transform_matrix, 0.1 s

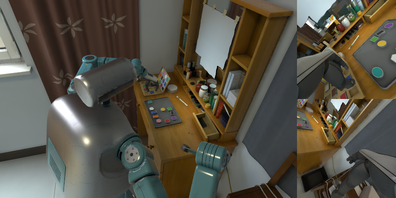R 332 -436 226, 0 0 -100, 100 0 0, 96, tips 15 -12 123, 21 106 124, 4 106 125. L 623 233 61, 1 0 -100, -89 46 -1, 22, tips 15 -20 124, 15 -72 125, 7 -43 73. Base. Camera -105 -576 877, 50 58 -64, 76 -65 0
right matrix: 0.000 1.000 -0.001 0.332 1.000 0.000 -0.002 -0.436 -0.002 -0.001 -1.000 0.226; gripper: 0.096; thumb: 0.015 -0.012 0.123; index: 0.021 0.106 0.124; middle: 0.004 0.106 0.125
left matrix: -0.458 -0.889 0.008 0.623 -0.889 0.458 0.003 0.233 -0.007 -0.006 -1.000 0.061; gripper: 0.022; thumb: 0.015 -0.020 0.124; index: 0.015 -0.072 0.125; middle: 0.007 -0.043 0.073
base: 0.000 0.000 0.000

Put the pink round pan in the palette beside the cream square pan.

right matrix: 0.000 1.000 -0.001 0.332 1.000 0.000 -0.001 -0.436 -0.001 -0.001 -1.000 0.226
left matrix: -0.463 -0.886 0.001 0.595 -0.886 0.463 -0.002 0.187 0.001 -0.002 -1.000 0.061; middle: 0.006 -0.043 0.074
